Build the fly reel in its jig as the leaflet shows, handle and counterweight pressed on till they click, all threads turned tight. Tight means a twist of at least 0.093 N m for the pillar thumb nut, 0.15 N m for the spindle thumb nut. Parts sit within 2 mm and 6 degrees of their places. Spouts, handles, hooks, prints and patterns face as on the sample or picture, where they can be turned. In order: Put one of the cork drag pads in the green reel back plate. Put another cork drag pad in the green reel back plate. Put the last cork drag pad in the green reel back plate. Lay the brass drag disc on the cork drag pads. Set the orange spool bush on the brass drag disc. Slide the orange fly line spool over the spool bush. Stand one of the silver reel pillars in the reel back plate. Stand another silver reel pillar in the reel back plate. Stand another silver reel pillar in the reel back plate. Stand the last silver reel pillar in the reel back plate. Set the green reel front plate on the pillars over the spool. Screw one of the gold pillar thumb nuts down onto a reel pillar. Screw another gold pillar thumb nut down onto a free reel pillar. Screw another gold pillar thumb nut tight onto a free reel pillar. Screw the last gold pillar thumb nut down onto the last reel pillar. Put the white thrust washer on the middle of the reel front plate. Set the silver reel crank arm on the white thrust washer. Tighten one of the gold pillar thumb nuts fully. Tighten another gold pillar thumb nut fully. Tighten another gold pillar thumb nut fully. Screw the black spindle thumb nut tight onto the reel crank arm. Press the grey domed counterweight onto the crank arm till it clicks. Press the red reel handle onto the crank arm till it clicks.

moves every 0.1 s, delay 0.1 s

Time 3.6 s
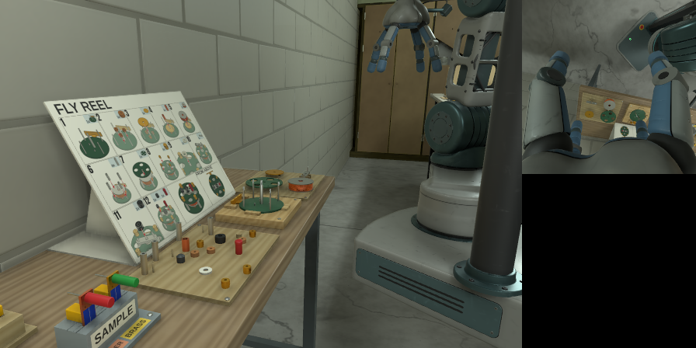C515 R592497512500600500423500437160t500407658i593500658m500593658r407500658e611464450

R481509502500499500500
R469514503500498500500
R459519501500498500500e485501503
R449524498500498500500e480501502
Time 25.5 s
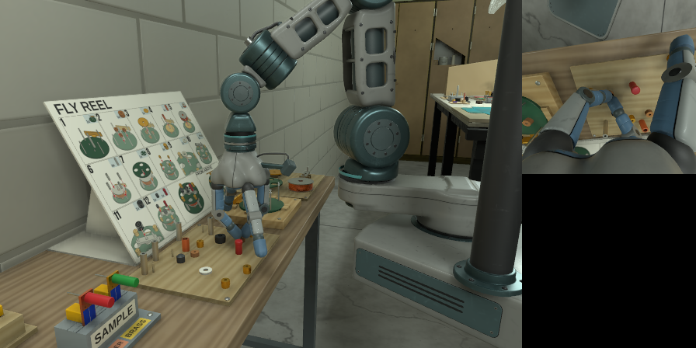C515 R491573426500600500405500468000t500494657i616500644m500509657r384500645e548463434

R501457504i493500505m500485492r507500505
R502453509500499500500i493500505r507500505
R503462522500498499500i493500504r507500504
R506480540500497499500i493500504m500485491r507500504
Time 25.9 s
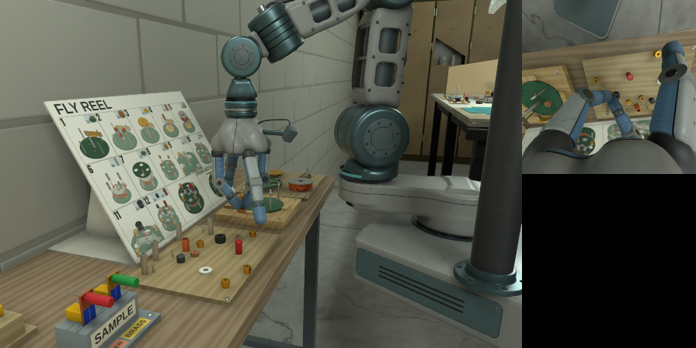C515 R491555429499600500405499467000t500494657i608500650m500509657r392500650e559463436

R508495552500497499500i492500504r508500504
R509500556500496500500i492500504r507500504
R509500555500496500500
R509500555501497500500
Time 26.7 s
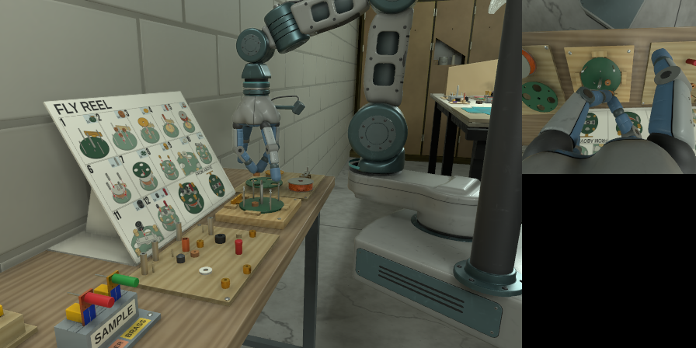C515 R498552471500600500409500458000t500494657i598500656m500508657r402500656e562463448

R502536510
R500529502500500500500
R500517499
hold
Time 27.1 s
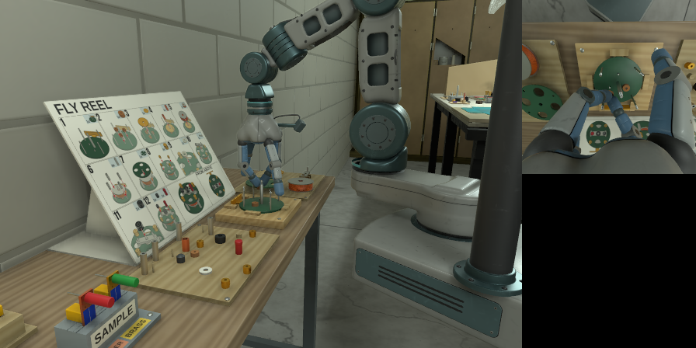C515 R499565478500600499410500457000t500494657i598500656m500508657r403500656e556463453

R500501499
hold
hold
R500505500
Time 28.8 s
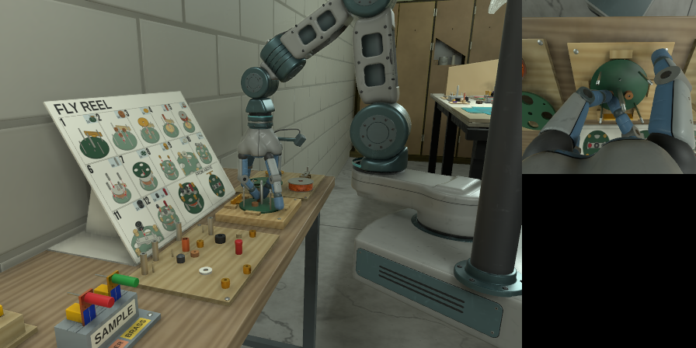C515 R500571478500600500410500457000t500494657i598500656m500509657r403500656e553464455

hold
Rt500508496i502500499m500487493r497500499
Rt500500498i512500494m500496496r488500494
Rt500492500i519500489m500505500r483500490
Rt500489501i520500487m500508501r481500488
Ri514500490r485500489
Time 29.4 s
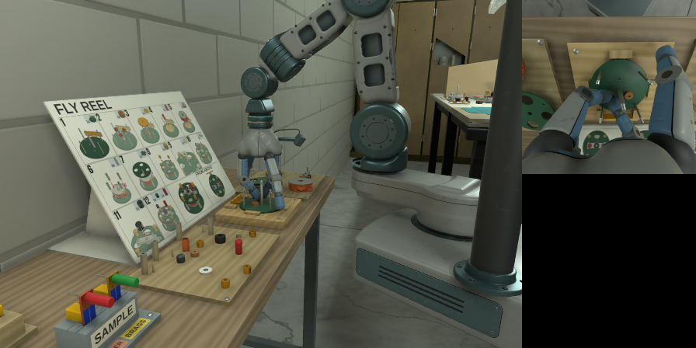C515 R499571478500600500410500457000t500490656i610500649m500510656r391500650e553464455

Ri511500491m500507502r488500490
hold
Rm500501500
R500497500
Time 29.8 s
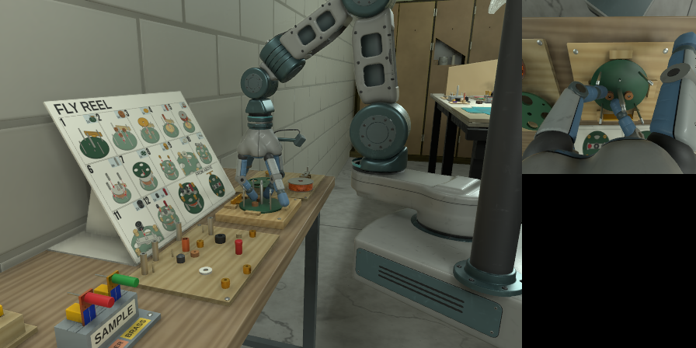C515 R500571478500600500410500457015t500483658i623500639m500517658r377500639e553464455

R500491500
R500480500
R500467500
R496465492500501500500
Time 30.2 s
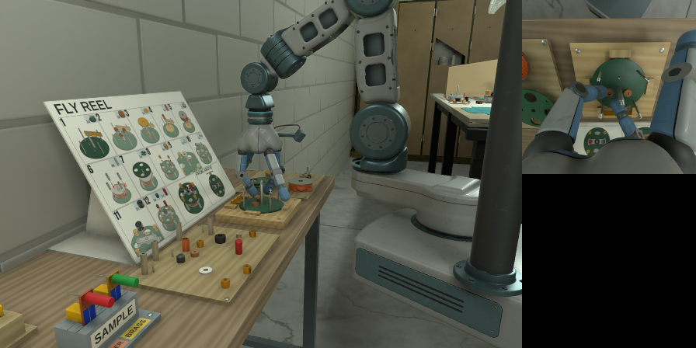C515 R500565478500600500410500457015t500483658i624500638m500517658r376500638e558463453

R490472477500503500500
R483483462500504499500e497500481
R479493454500506499500
R478499451500506500500
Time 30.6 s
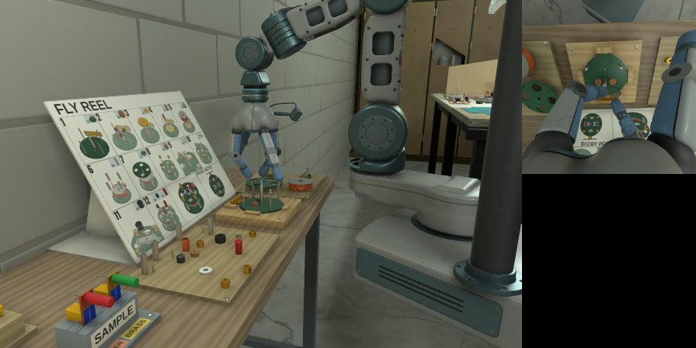C515 R494555466500600500408500461015t500483658i624500638m500517658r376500638e558463446

R478500450500506500500
R478500450500506500500
R478500450499507500500
R478500450499507500500
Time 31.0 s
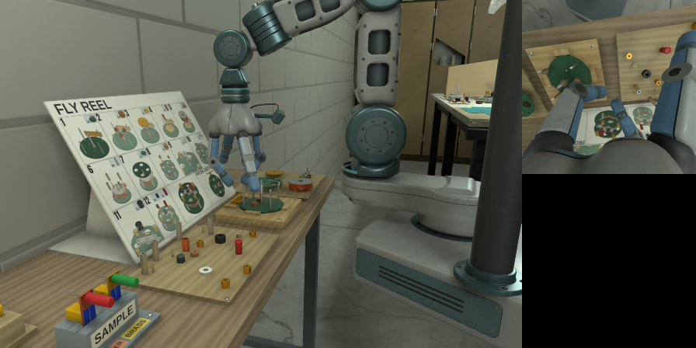C515 R485555445500600501404501471015t500483658i624500638m500517658r376500638e550463438

R478500450500506500500
R478501450500506501500
R478500451499506501500
R481506457499505501500
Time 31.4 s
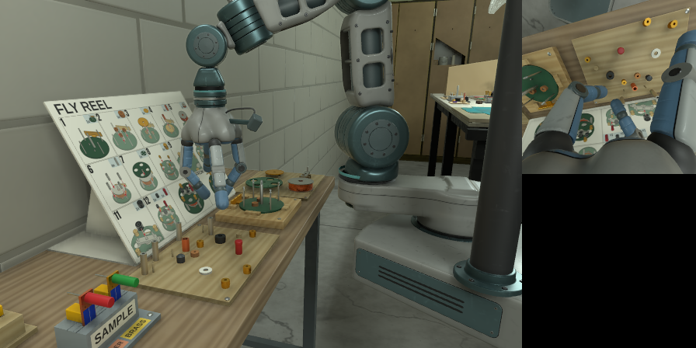C515 R475555424500600501402500480015t500483658i624500638m500517658r376500638e541464430

R486518468500504500500
R492524481
R497522493
R500515499499500501500
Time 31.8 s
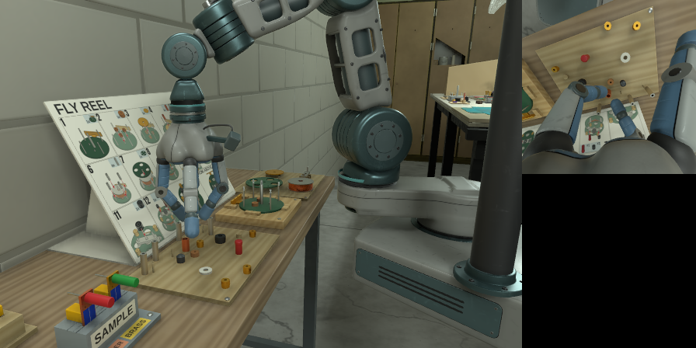C515 R470561412501600501401501485015t500483658i624500638m500517658r376500638e534465425

hold
R500501501
hold
hold
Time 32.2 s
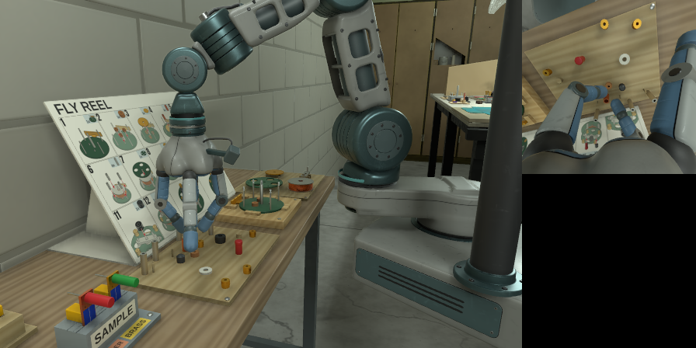C515 R470565412500600500401500485015t500483658i624500638m500517658r376500638e532466424

R500506500t500498500m500502500
R500513500
R501520500
R501522501
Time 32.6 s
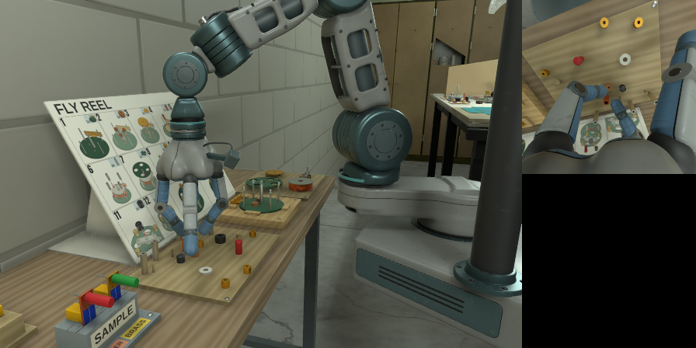C515 R470569412500600500401500485018t500482658i624500638m500519658r376500638e530466424

R500518501
R500511500
R500504500
R501501500
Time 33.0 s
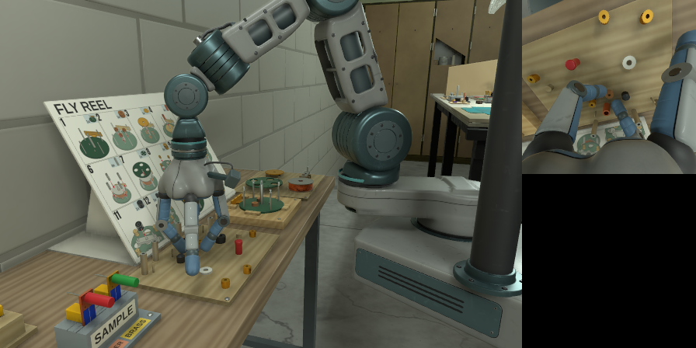C515 R470575412500600500401500485019t500481658i624500638m500519658r376500638e527468424

hold
R500500500
Rt500506500m500495500
hold
Rt500506500m500494500
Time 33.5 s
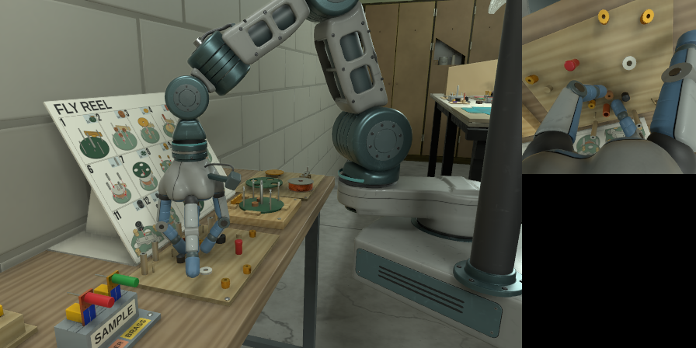C515 R470575412500600500401500485014t500484658i624500638m500517658r376500638e527468424

Rt500506500m500494500
Rt500506500m500494500
Rt500503499m500499499
Rt500506497i499500501m500492496r501500501
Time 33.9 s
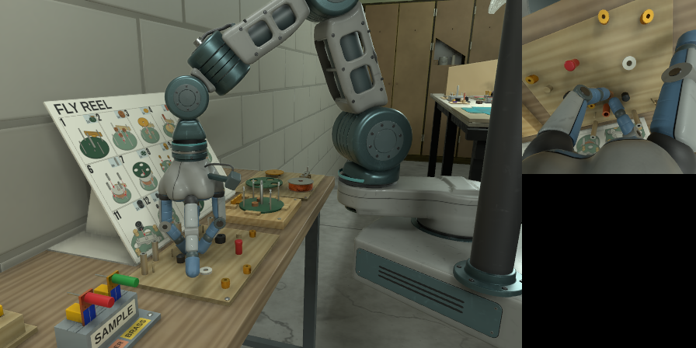C515 R470575412500600500401500485003t500490658i624500638m500512658r376500638e527467424

Rt500508496i496500503m500488494r504500503
R500500500t500508496i494500506m500487494r506500505
R500495500i493500506r507500506
R501488502500499500500t500508496i493500505m500487493r507500505
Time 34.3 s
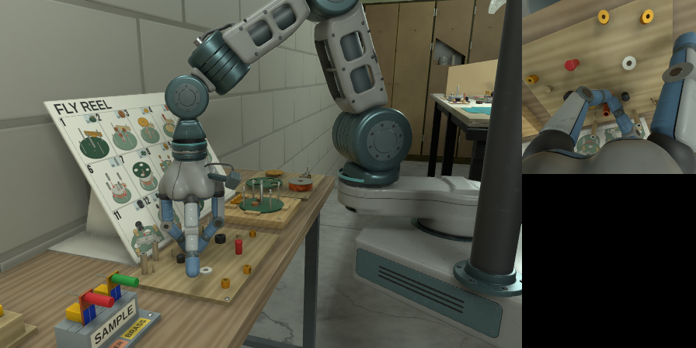C515 R470575412500600500401500485000t500493657i620500642m500509657r380500642e528467424

R505476508500496500500t500508495i493500505m500486492r507500505
R509468516500492500500t500509495i493500505m500485492r507500505
R515469526500487500500i493500505r507500505
R519476533500483500500i493500505r507500505
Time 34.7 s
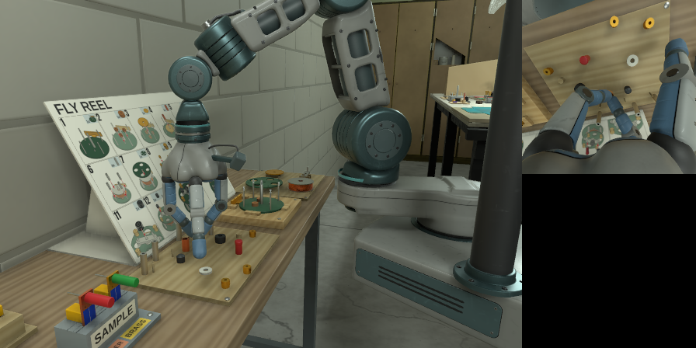C515 R473564417499600500403499477000t500493657i612500648m500509657r388500648e537465429

R521483536500481499500i493500504r507500504
R521488536500481499500i494500503r507500504
R521493536500481499500i496500502
R521495536500481500500i495500503r506500503
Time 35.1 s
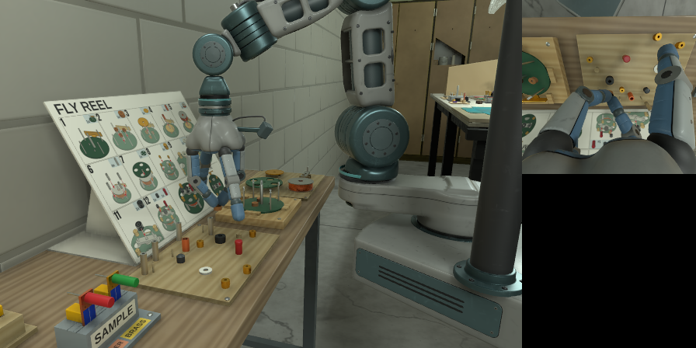C515 R481558432500600500413500451000t500493657i604500653m500508657r396500653e549463437

R521498536500482499500i495500503
R521499536500482497500r504500502
R520500536499481497500i498500500r503500501
R520500536499481497500
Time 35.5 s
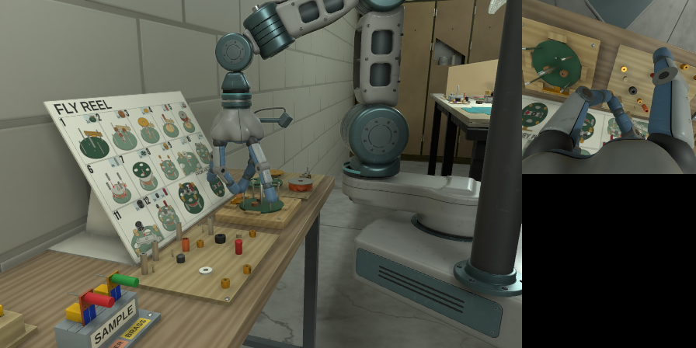C515 R491557447502600499429501429000t500493657i599500656m500508657r401500655e556463444

R521500536499481497500i499500500
R521500535499481497500
R520503535498482497500i499500501
R518505533498484498500
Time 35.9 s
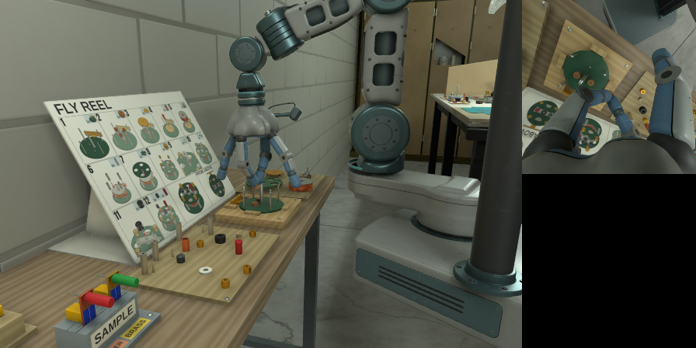C515 R500557462506600498452501412000t500493657i598500655m500508657r403500656e561463450

R513509523498488498500
R508510513499493498500
R503507505500497498500
hold
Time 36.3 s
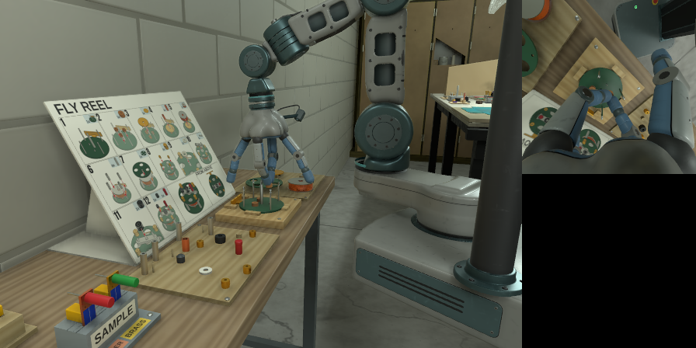C515 R505561471509599496466500406000t500493657i598500656m500508657r403500656e560463454

R500500500
hold
R500501500
R500507500
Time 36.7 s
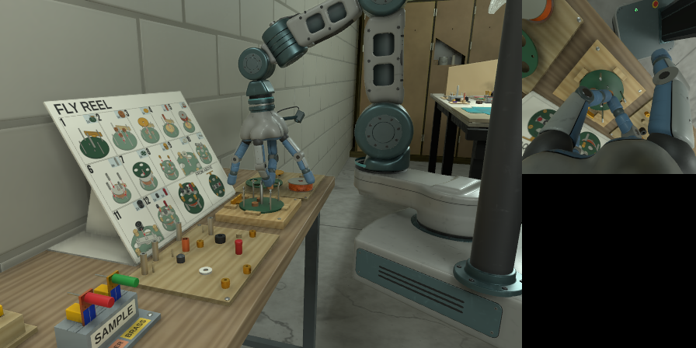C515 R505561471510599497466500406000t500493657i597500656m500508657r403500656e560463454

R499513500
R500518500
R500519500
R500515500
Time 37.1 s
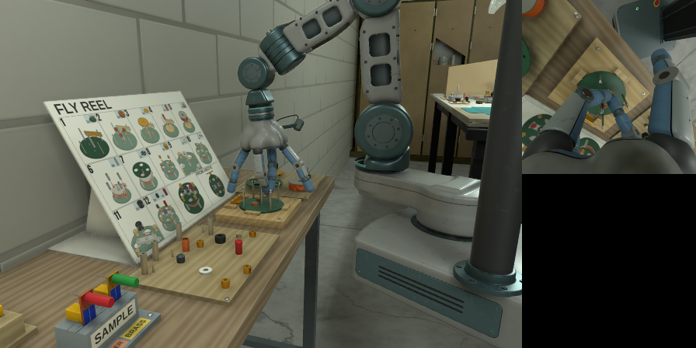C515 R505568471510599496466500406000t500493657i597500656m500508657r403500656e556464455

R500511500
R500508500
R501508500
R501510500
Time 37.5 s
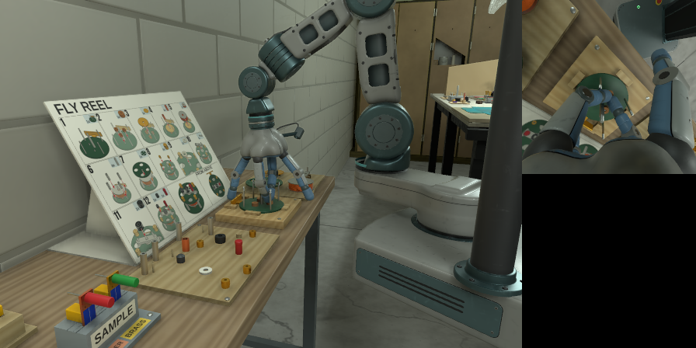C515 R505571471509600497466500406000t500493657i597500656m500508657r402500655e554464456

R500511500
R500511500
hold
R500506500
R500502500
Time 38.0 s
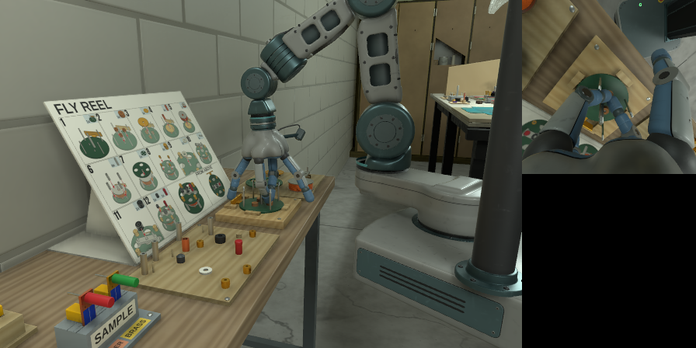C515 R505571471508600497466500406000t500493657i597500656m500508657r402500655e555464456

R500501500
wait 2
Rt500508495i502500499m500488492r499500500
Rt500501498i513500493m500496496r489500495
Rt500493500i519500488m500506500r484500491
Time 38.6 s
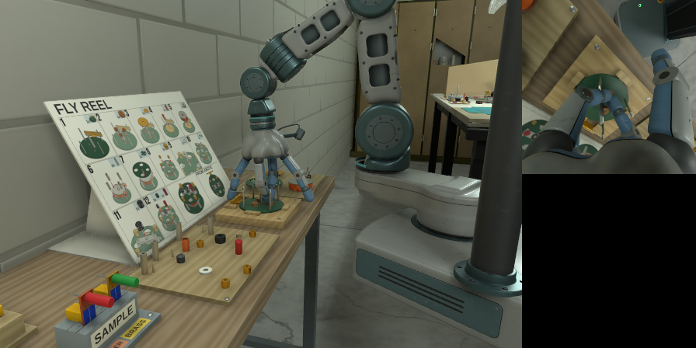C515 R505571471508600497466500406000t500493657i598500656m500508657r402500655e555464456

Rt500490501i518500489m500509501r477500484
Ri514500490r482500487
R500500500i511500491r488500490
hold
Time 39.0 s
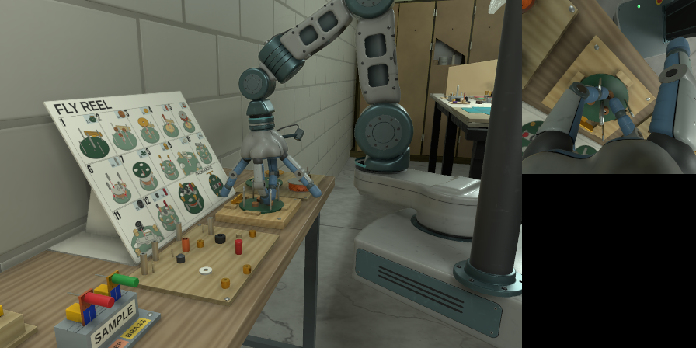C515 R505571471510599497466500406013t500484657i619500643m500516657r379500641e554464456

hold
R500496500
R500489500
R500478500
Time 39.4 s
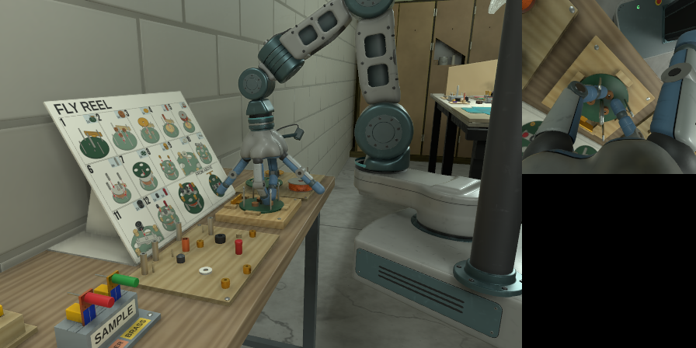C515 R504570471510599497466500406015t500483658i624500638m500517658r376500638e555464455

R500466500
R500464500
R500472500
R500483500
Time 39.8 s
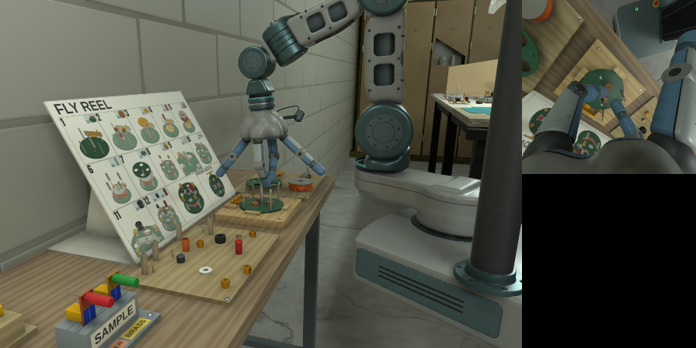C515 R505557471509600497466500406015t500483658i624500638m500517658r376500638e562463453

R500493500
hold
hold
hold
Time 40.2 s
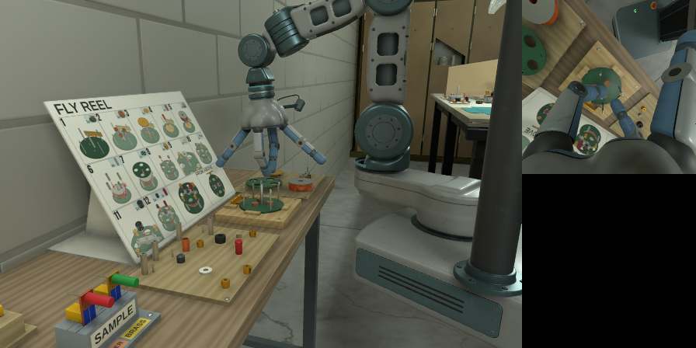C515 R505554471510599497466500406015t500483658i624500638m500517658r376500638e563463453

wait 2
Rt500496501i499500501m500504501r502500501
Rt500478506i492500507m500522506r509500507
Rt500451507i481500514m500549507r519500514
Rt500438501i474500517m500566501r526500517
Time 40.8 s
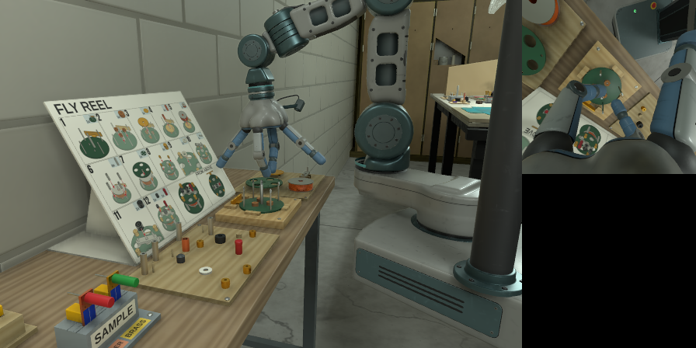C515 R505554471510599497466500406038t500470662i620500642m500527661r380500642e562463453

Rt500445493i476500513m500558494r523500513
Rt500468492r515500508
hold
hold
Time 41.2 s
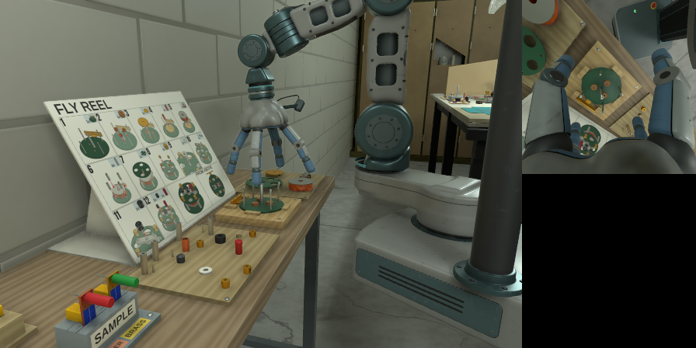C515 R505554471510599497466500406160t500409658i595500657m500590659r405500657e562463453

hold
R500495506t500512500i487500500m500488500r513500500
R501491514500501500500m500488500
R502492529500503500500t500511500i488500500m500489500
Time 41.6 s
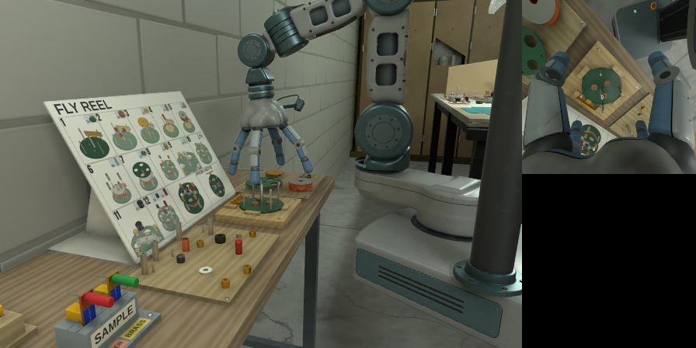C515 R505553472510599497466500406155t500413658i588500658m500588658r412500658e563463454

R503496542500504500500t500511499i489500499m500490499r510500499
R503498550501504500500t500511500i488500500m500489500r511500500
R504499553501505500500t500512500i488500500m500489500r512500500
R504500553501505500500t500512500i487500500m500488500r512500500
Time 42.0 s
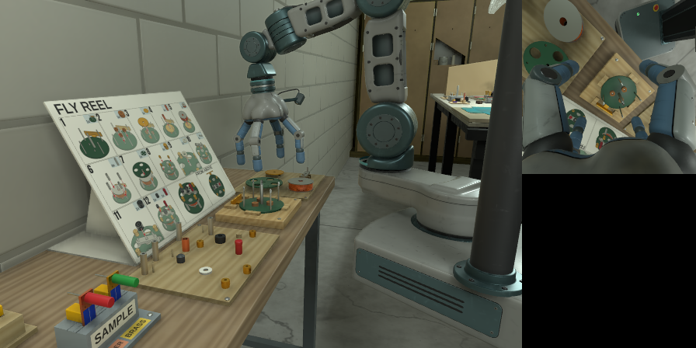C515 R506551490510599496461500408127t500428657i573500657m500574658r425500658e559464461

R504501554501505500500t500512500i488500500m500489500r511500500
R504500553501505500500t500512500i488500500m500489500r511500500
R504500553501505500500t500512500i488500500m500488500r512500500
R503501553502505501500t500512500i488500500m500488500r512500500
